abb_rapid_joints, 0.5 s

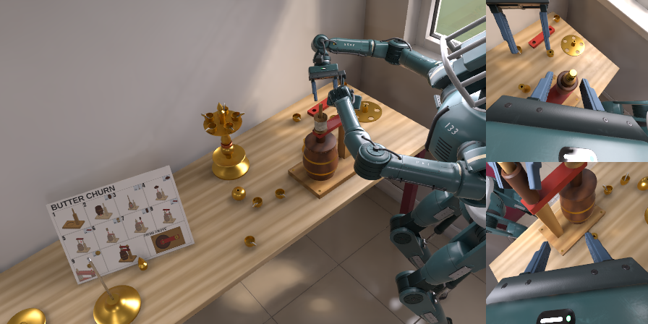R joints 71 62 -58 71 -58 101 -84, 477 -342 1014, -11 69 -71, 99 16 0, 68. L joints 99 -2 -92 77 -59 49 -33, 401 -236 1057, -15 -70 -70, -97 23 -2, 52. Torso joints 373. Base. Camera 490 1153 2141, 17 -70 -70, -99 -12 -11
T_ROB_R: MoveAbsJ [71.4,62.1,-58.2,71.4,-57.7,100.8,-84.3], vmax, fine, tool0;
T_ROB_R: g_MoveTo 67.7;
T_ROB_L: MoveAbsJ [99.4,-1.8,-91.6,77.1,-58.5,49.3,-32.9], vmax, fine, tool0;
T_ROB_L: g_MoveTo 52.3;
Set_torso [373.0];
Set_base [0.0,0.0,0.0];

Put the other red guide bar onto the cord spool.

T_ROB_R: MoveAbsJ [66.9,71.2,-59.5,69.9,-67.1,90.9,-81.0], vmax, fine, tool0;
T_ROB_R: g_MoveTo 68.2;
T_ROB_L: MoveAbsJ [104.6,13.5,-88.5,95.8,-57.3,51.2,-27.0], vmax, fine, tool0;
